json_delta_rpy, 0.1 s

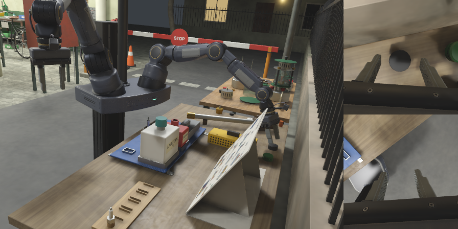R 351 -539 336, 0 0 -100, -17 -99 0, 48. L 738 339 51, 41 2 -91, 6 -100 0, 70. Base. Camera 1231 -898 592, -65 68 -35, 70 71 7

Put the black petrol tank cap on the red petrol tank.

{"left": {"position": {"x": -0.7, "y": -0.3, "z": -8.9}}}
